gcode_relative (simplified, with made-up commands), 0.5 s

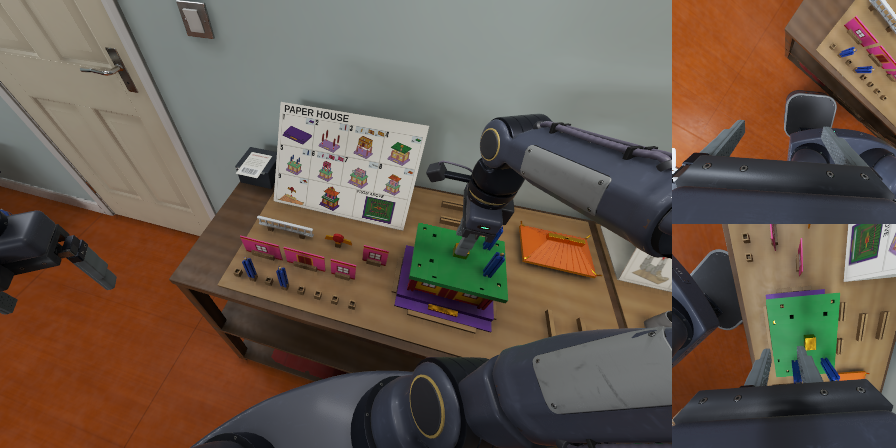R 301 -352 258, 0 -1 -100, 84 -55 0, 36. L 323 278 362, 0 0 -100, 0 -100 0, 110. Base. Camera 44 -22 726, 60 -18 -78, -29 -96 0

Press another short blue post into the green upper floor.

T1 G91 G1 X39.7 Y103.2 Z-22.8
T2 G91 G1 X0.4 Y0.2 Z-0.2
